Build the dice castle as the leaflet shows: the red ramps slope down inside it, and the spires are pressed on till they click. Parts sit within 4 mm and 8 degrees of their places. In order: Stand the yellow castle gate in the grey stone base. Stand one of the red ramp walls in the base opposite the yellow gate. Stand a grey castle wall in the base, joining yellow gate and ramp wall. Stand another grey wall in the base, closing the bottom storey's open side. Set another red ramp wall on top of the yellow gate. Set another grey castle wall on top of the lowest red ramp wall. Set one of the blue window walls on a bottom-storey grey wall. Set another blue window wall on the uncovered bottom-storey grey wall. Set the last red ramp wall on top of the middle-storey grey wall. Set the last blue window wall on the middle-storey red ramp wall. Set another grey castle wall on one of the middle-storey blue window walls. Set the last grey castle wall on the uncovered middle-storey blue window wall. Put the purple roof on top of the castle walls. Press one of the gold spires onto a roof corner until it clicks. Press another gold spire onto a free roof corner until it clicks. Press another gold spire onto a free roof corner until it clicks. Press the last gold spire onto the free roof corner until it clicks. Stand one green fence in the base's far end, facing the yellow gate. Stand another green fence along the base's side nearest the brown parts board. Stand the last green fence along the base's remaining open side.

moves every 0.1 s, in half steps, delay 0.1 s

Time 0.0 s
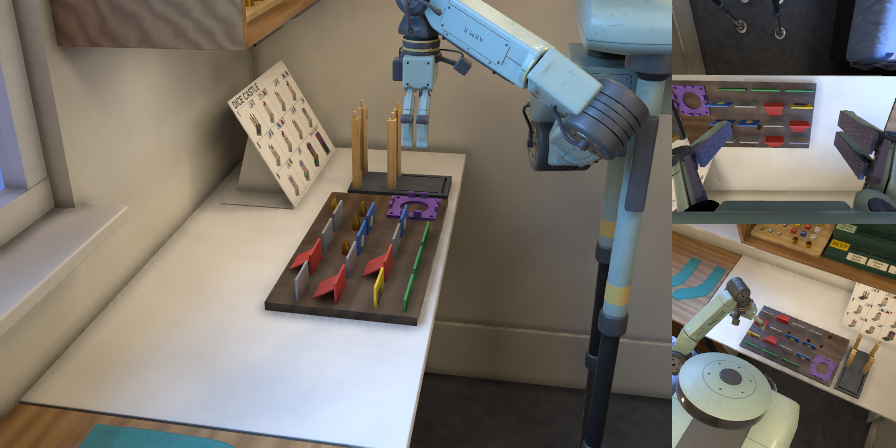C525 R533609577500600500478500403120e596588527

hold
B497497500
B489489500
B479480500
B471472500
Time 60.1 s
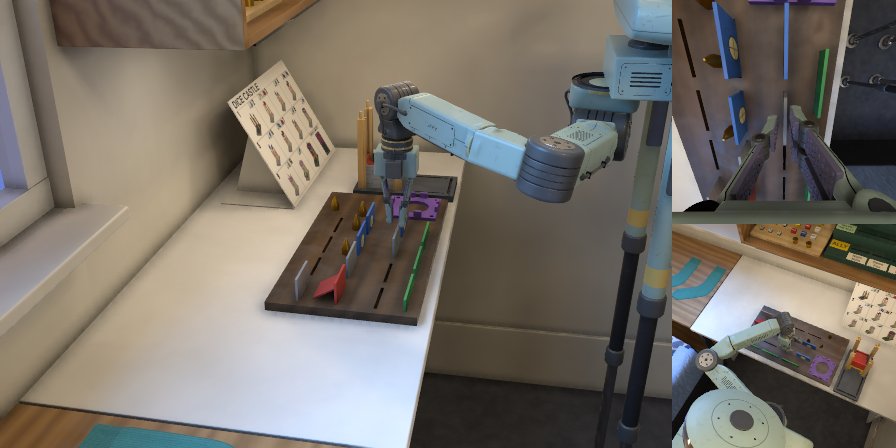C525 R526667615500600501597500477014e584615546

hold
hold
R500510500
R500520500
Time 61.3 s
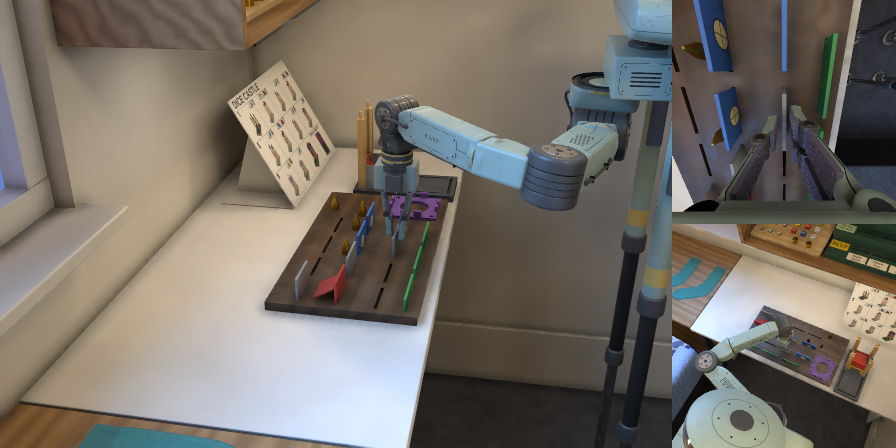C525 R526673614500600500597500476012e585618545

hold
hold
hold
hold
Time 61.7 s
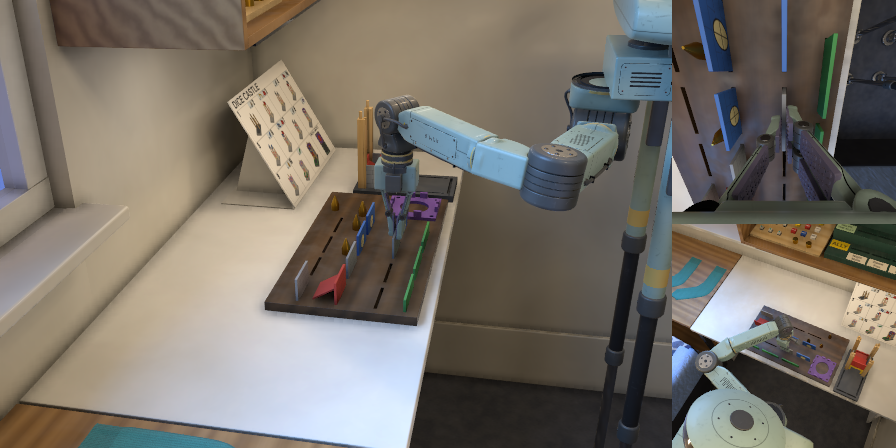C525 R526673614500600500597500476004e585618545

hold
R499496498
R499478498
R500454500502500499500
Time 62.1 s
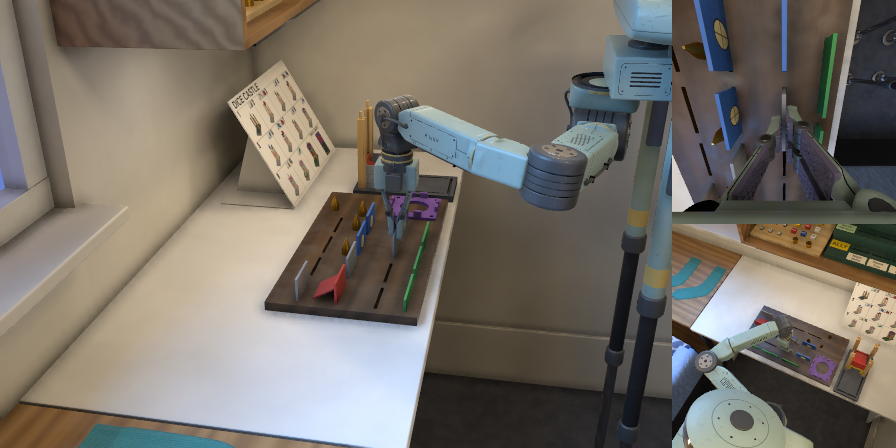C525 R526672614500600500597500476004e585618545

R499428507
R497414520
R493416544
R489428566502500499500
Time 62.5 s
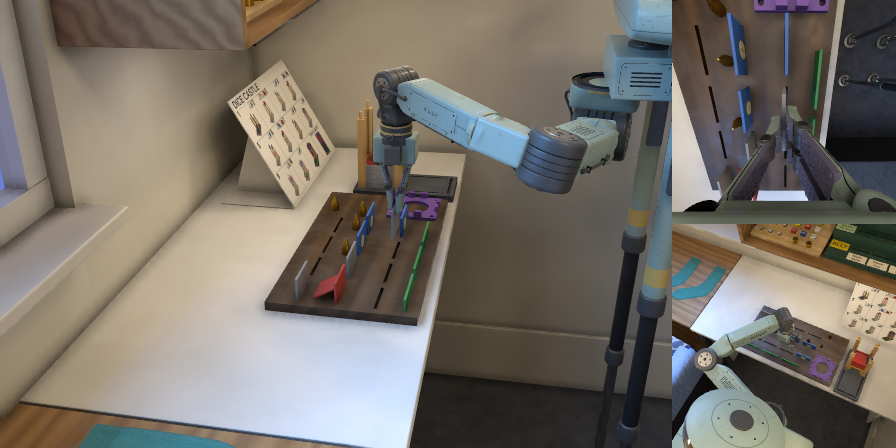C525 R525656617500600501597500476004e584611547

R485436584
R485442589502500499500
R486442591
R486442591503500501500
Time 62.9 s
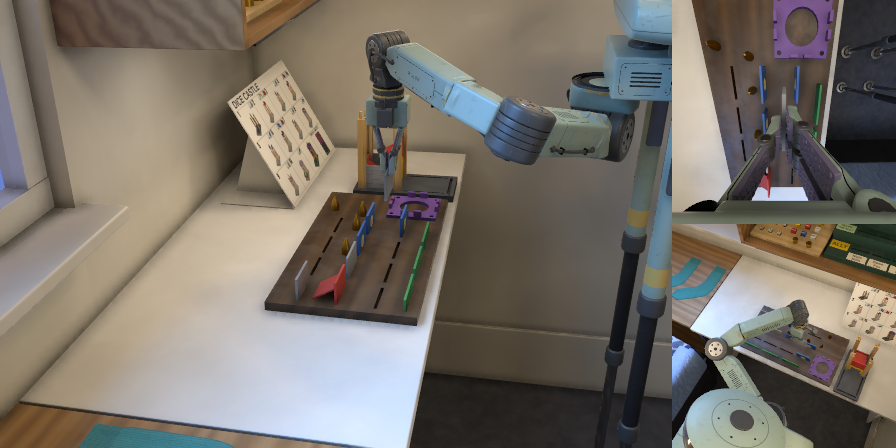C525 R522643634501600502597500476004e572602558

R487442588
R487440588504498498500
R484440587
R484440587503500501500
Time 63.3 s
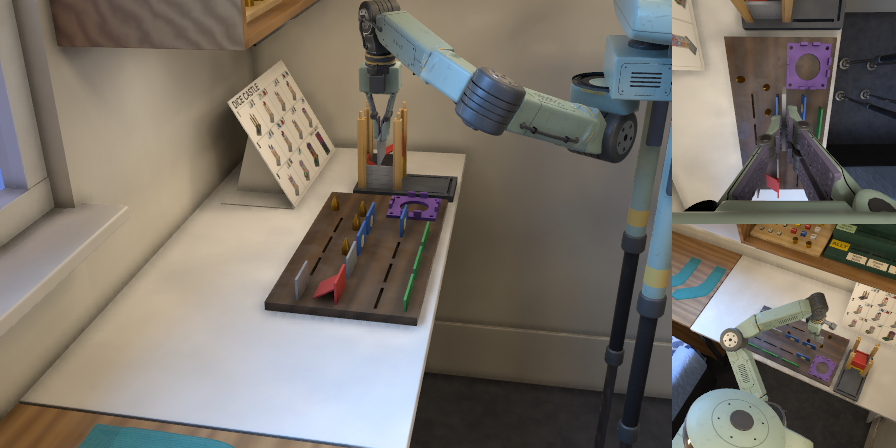C525 R520630653502600503597499477004e562593573

R485444589
R486448591503500501500
R486460595
R486470599
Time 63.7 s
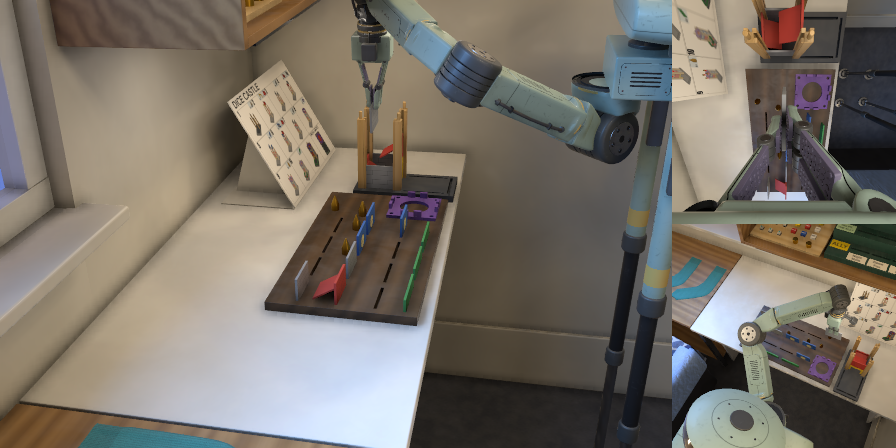C525 R517618672502600504597499477004e555586591

R490484602503500501500
R491496606
R490506604
R492512603503498501500
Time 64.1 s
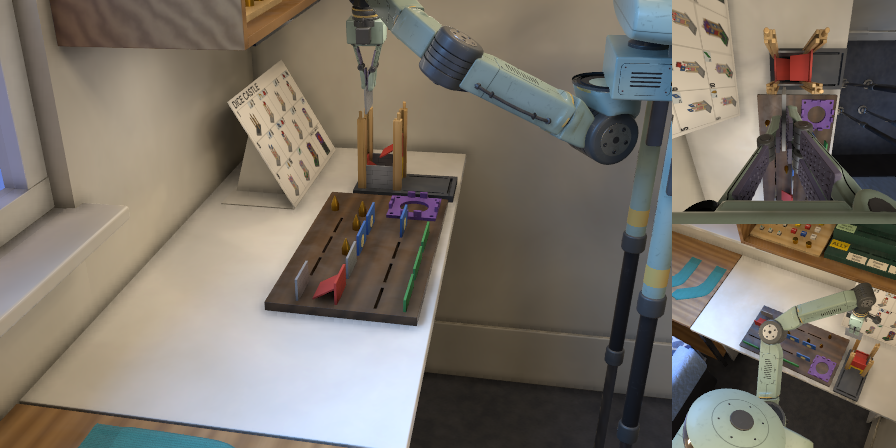C525 R515615694502600505597499476004e551584611

R495512586
R494510559
R496506531
hold
